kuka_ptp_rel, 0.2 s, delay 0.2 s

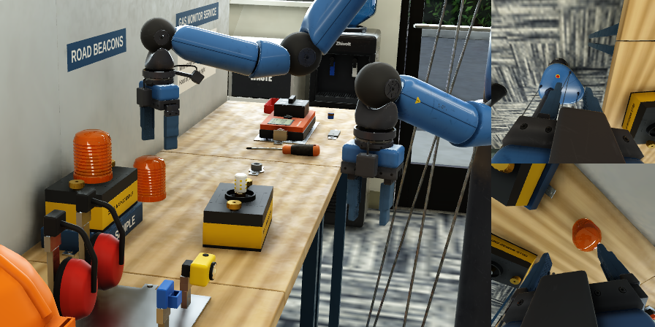R joints 5 29 75 0 -105 -19, 604 -259 993, 0 1 -100, 24 -97 -1, 90. L joints 9 -6 119 0 -113 36, 379 264 972, -1 0 -100, 71 -71 0, 43. Torso joints 807. Base. Camera 1061 1412 1426, -35 -90 -27, -93 36 3

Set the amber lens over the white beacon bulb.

R: PTP_REL {A1 0.56, A2 0.58, A3 -2.95, A4 -0.17, A5 2.34, A6 -2.21}
